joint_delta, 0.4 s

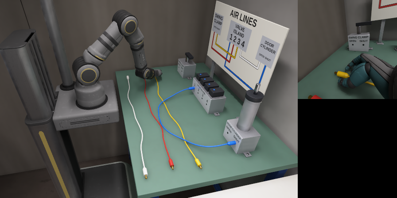R joints -13 41 14 125 -20 -43 60, 440 294 16, 1 78 -63, 100 -1 0, 18, tips 13 18 105, 12 60 105, 5 37 62. Torso joints 575. Base. Camera 154 -848 655, 17 80 -58, 98 -21 0

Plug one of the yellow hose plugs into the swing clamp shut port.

R494516498491507494493497t499504500i500496500m500500500
